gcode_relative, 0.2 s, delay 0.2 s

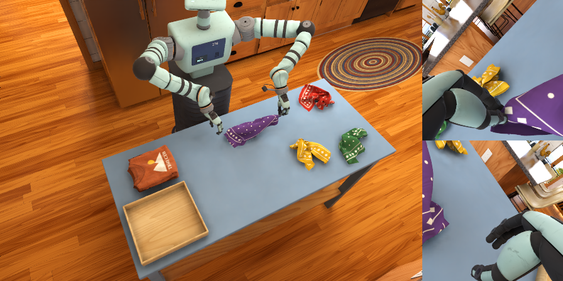R 445 -117 982, 0 0 -100, 96 29 1, 36, tips 13 15 104, 18 63 105, 4 64 105. L 492 238 982, 0 0 -100, -100 -9 0, 0, tips 13 -32 106, 18 -43 106, 5 -43 106. Base. Camera 1184 -519 2098, -50 26 -82, 42 91 3

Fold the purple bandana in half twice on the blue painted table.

T1 G91 G1 X0.1 Y0.6 Z-0.2 A0.0 B0.0 C-0.3 S36.2
T2 G91 G1 X0.0 Y1.2 Z-1.1 A0.2 B-0.1 C0.2 S0.0
